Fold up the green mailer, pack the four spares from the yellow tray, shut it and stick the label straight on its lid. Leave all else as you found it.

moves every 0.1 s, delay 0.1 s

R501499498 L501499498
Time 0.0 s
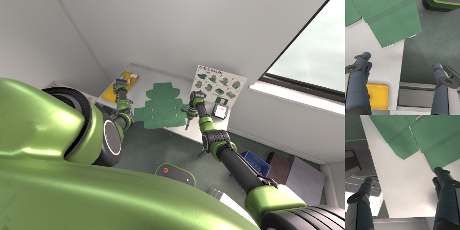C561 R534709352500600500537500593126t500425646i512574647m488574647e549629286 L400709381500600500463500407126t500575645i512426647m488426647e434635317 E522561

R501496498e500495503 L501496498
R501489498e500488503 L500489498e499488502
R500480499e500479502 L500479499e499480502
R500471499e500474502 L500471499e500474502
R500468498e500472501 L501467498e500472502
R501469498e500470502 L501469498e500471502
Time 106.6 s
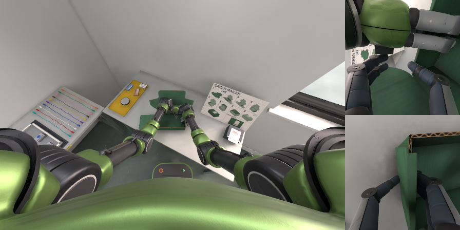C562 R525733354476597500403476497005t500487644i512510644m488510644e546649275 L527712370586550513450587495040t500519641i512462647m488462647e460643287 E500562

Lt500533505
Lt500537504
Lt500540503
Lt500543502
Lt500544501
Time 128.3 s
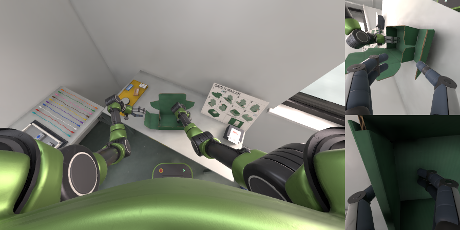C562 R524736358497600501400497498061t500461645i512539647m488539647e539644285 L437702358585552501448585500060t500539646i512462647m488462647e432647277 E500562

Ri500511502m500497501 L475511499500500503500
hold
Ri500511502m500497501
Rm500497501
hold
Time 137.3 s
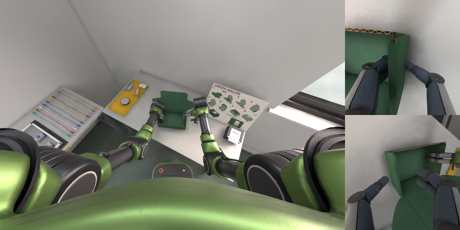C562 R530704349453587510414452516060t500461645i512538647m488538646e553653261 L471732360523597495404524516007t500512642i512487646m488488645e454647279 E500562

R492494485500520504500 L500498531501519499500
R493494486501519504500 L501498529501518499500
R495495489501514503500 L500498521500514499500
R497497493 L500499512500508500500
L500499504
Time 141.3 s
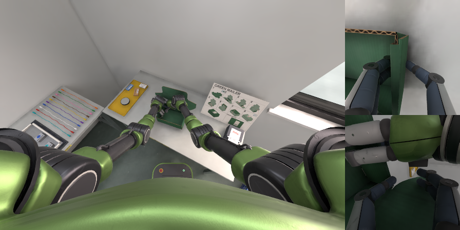C562 R476712390425549544456413523042t500478642i512538647m488538646e537639293 L471733373522597490411524539006t500514644i512490645m488491644e457638295 E500562

Rt500460502 Lt500495499
Rt500457501
Rt500454500 Li500503499m500505498
Rt500454498 L500500499t500498499i500501499m500502499
Rt500455498 L500499499t500500499i500499500m500499500
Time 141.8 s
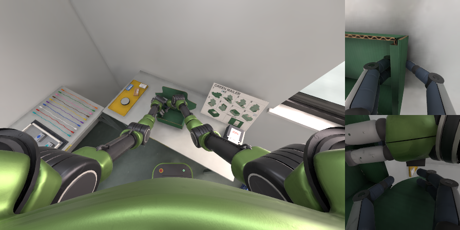C562 R475711390425549544457413523048t500473644i512538647m488538646e537639294 L471733373522597490411524539006t500514645i512490645m488491644e457638296 E500562

Rt500456497 L500497499t500502500i500498500m500498500
L499496500t500503500i500497500m500497500
L500496501t500504500i500496500m500496500
L500495502t500508500i500491500m500491501
L500484502t500506501i500491501m500491502
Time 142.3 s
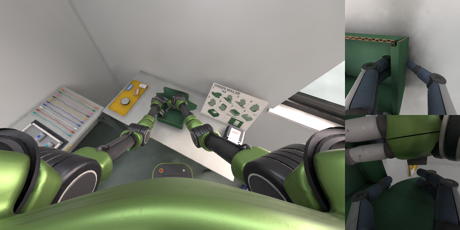C562 R476710391425549544456413523051t500469644i512538647m488538646e537639295 L471732373522597490411524539014t500518645i512487645m488488644e456639295 E500562

L500469502i500492501m500492502
L499456502t500502501m500495502
L499450502m500497501
L493458504501499503500
L486471507503498507500m500498500
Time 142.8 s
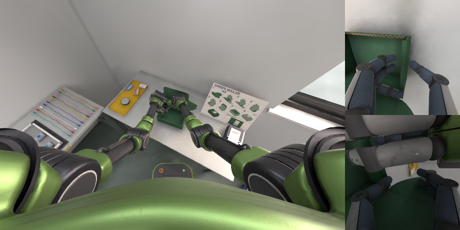C562 R476710391425550544456413523051t500469644i512538647m488538646e537639295 L471718373522597491411524539028t500524646i512478646m488478646e455642291 E500562

L484489508503498508500m500499500
L486503507503498507500
L491514506501499505500
L495521504
L498519503
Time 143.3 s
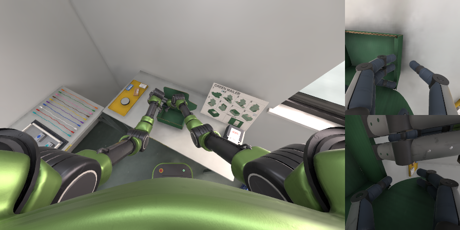C562 R476710391425550544456413523052t500469644i512538647m488538646e537639294 L466715375514599494409515538029t500524646i512478646m488477646e455643289 E500562

hold
Li500500502
hold
hold
R501505498 Li500500503
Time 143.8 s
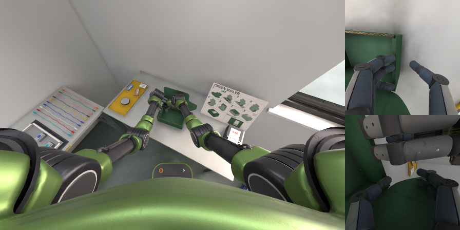C562 R475710392425549545456413522053t500468644i512538647m488538646e537639296 L465717376514599494409515538030t500524646i512477645m488477646e455642292 E500562

R501493498 L499512501
R501481498 Lm500501501
R505475495499500499500 L499510501i500503504
R520478483498500497500t500475496 L499497500m500504501
R535480472497501495500t500507501 L500485499m500503500
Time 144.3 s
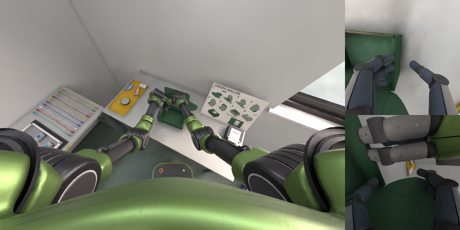C562 R476704389426550544455414523087t500434643i512538647m488538646e539641291 L465716375514599493409516538032t500524646i512475646m488475647e455642290 E500562

R549487461495501494500t500525503 L500483499502499502500i500504502m500504499
R555489454495502493500t500528503 L501485498i500503500
R557490451495502492500 Li500500498m500500499
R558491450494502492500t500509500 Lm500499500
R558492451494502492500
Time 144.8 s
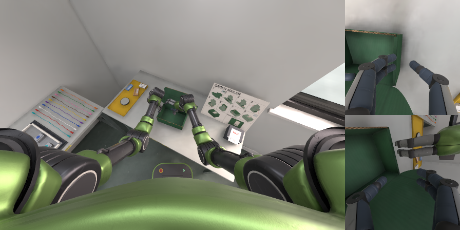C562 R495699373432559542448419529062t500458645i512538647m488538646e547649273 L465712373513599494408514538028t500524646i512478648m488478646e455643286 E500562

R558494453494502492500 Li500499499
R558494453494502492500
R558494453494502492500
R558493452494501491500
R558493452494501491500
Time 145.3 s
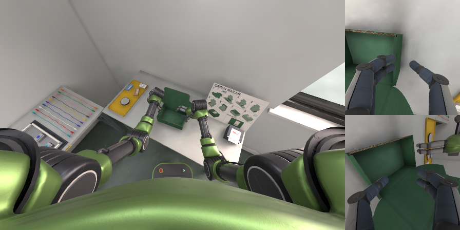C562 R518696355440569539441428537060t500461645i512538647m488538646e553653256 L465712374513599494408514538029t500524646i512477647m488478647e455643286 E500562

R558493452494502491500
R558494453494502492500
R557494453494502492500
R555494455494502492500
R540495466495501494500
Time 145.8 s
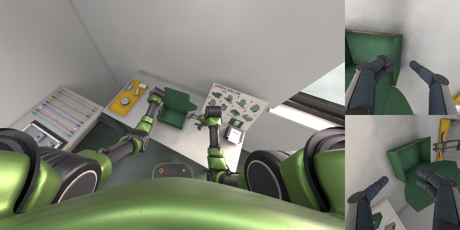C562 R541694338448578535435438544060t500461645i512538647m488538646e555654242 L465712374513599494408514538029t500524646i512477647m488478647e455643287 E500562

R523497480
hold
hold
hold
hold
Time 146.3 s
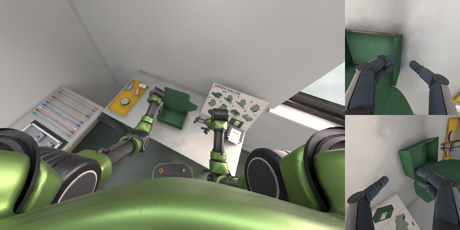C562 R549693331452582532433442546060t500461645i512538647m488538646e554654237 L465712374513599494408514538029t500524646i512477647m488478647e455643287 E500562

L512491490505500499500
L525483481510500498500
L536476474514500498500
L541474471515500497500
L542473470515500497500
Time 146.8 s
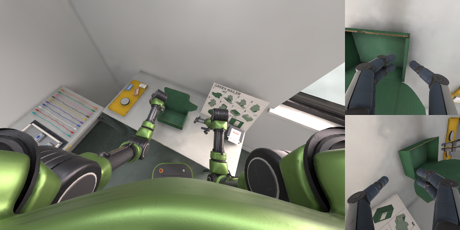C562 R549693331452582532433442546060t500461645i512538647m488538646e554654237 L473707369514599504409511539029t500524646i512477647m488478647e455647279 E500562

R500500499 L540475472515500497500
L529481479
hold
hold
hold
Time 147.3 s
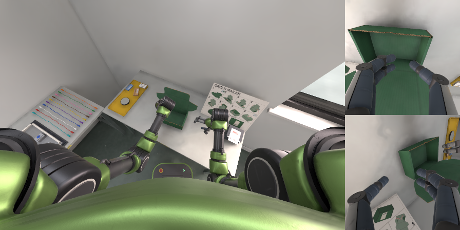C562 R549693331452582532433442546060t500461645i512538647m488538646e554654237 L485699362517597519409507540029t500524646i512477647m488478647e455651266 E500562

hold
hold
B500503495
L500500499501500500500 B500508486
B501514476
L498500499 B501519466
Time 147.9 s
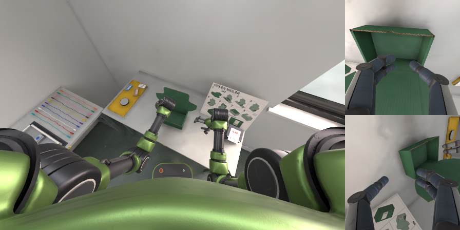C562 R548693331452582532433442546060t500461645i512538647m488538646e553654237 L485699362517597519409508540029t500524646i512477647m488478647e454651266 E500562

B502524457
B502529448
L499499499 B503533440
B504537433
B504540427
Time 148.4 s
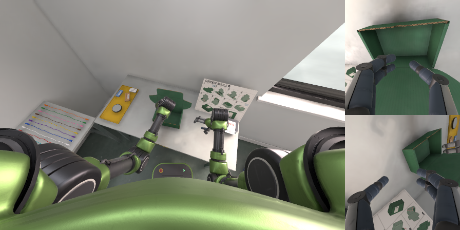C562 R549693331452582532433442546060t500461645i512538647m488538646e554654237 L485699362517597520409507540029t500524646i512477647m488478647e455651266 E500562

B504543422
B505545419
B506546417
B505546416
B505546416
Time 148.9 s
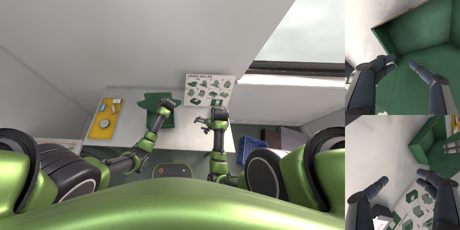C562 R549693332452582532433442546060t500461645i512538647m488538646e554654238 L485699362517597520409507540029t500524646i512477647m488478647e455651266 E500562

B505545418
B505544421
B504541425
B504539430
B504535436
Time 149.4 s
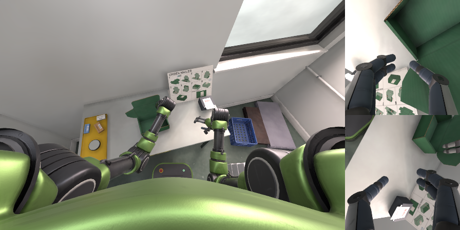C562 R549693332452582532433442546060t500461645i512538647m488538646e554654238 L485699362517597520409507540029t500524646i512477647m488478647e455651266 E500562

B503531444
B502526452
B501521461
B501516470
B500511481
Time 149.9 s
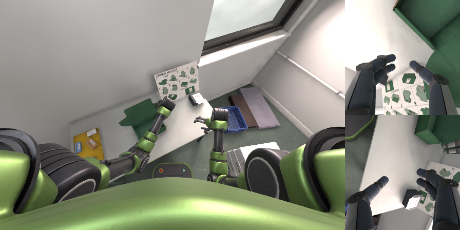C562 R549693331452582532433442546060t500461645i512538647m488538646e555654237 L486699362517597520409507540029t500524646i512477647m488478647e456651265 E500562

B500505491
hold
hold
hold
hold
